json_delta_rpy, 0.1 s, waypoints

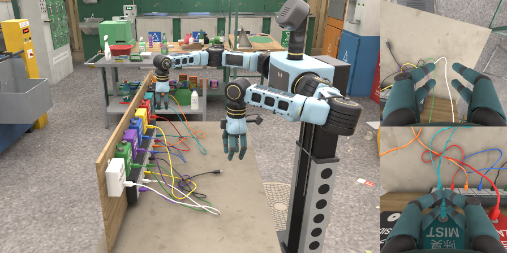R 581 -286 1070, 3 -1 -100, 18 98 0, 0, tips 19 -6 130, 19 6 131, -19 10 131, -19 -11 130. L 401 330 1116, 2 0 -100, 0 100 0, 30, tips 19 23 131, 19 -23 131, -19 -23 131, -19 24 131. Base. Camera 708 1304 1657, -15 -90 -40, -99 17 -1

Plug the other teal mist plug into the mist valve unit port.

{"right": {"position": {"x": 10.5, "y": -2.6, "z": -1.2}, "rotation": {"roll": 0.0, "pitch": -0.2, "yaw": 0.0}, "thumb": {"thumb_x": 0.0, "thumb_y": 35.7, "thumb_z": -30.4}, "index": {"index_x": 0.0, "index_y": -47.4, "index_z": -53.7}, "middle": {"middle_x": 0.0, "middle_y": -47.8, "middle_z": -48.7}, "ring": {"ring_x": 0.0, "ring_y": 47.5, "ring_z": -47.6}}, "left": {"position": {"x": 0.9, "y": 0.3, "z": -0.5}, "rotation": {"roll": -0.1, "pitch": 0.1, "yaw": 0.0}, "grip": 0.28, "thumb": {"thumb_x": -0.1, "thumb_y": 0.8, "thumb_z": 0.0}, "index": {"index_x": 0.0, "index_y": 0.1, "index_z": 0.1}, "middle": {"middle_x": 0.0, "middle_y": 0.2, "middle_z": 0.0}, "ring": {"ring_x": 0.0, "ring_y": 0.1, "ring_z": 0.5}}, "base": {"forward": 0.0, "left": -0.2, "turn_left": 0.0}}
